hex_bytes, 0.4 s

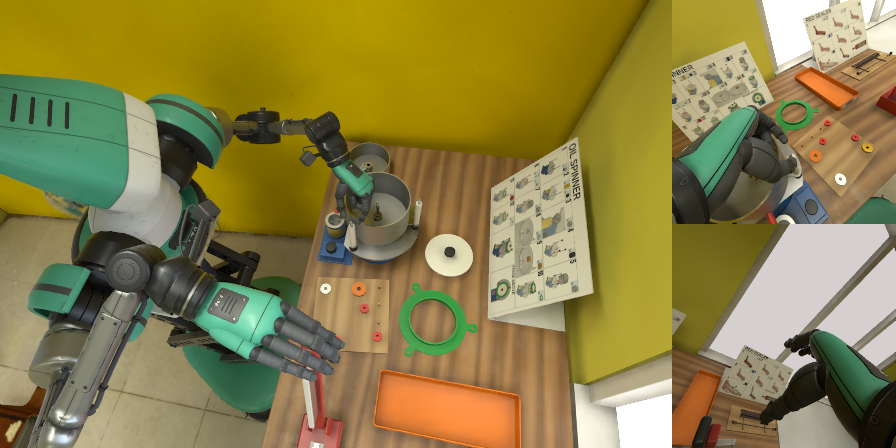R -92 558 148, 46 87 -19, 80 -50 -33, 96, tips 15 -12 123, 21 106 124, 4 106 125, -13 107 122, -28 104 102. L -34 877 523, -18 91 -39, -90 1 43, 12, tips 15 -27 124, 15 -66 125, 6 -43 72, -10 -40 65, -22 -39 59. Base. Camera 1129, -7 86 50, 100 8 0

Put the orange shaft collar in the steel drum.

8008008008008008000008008008008008008008008008008008008008008008008008008008008008009007FD93081D7F56B681E8007F380A800800800800800800800800800
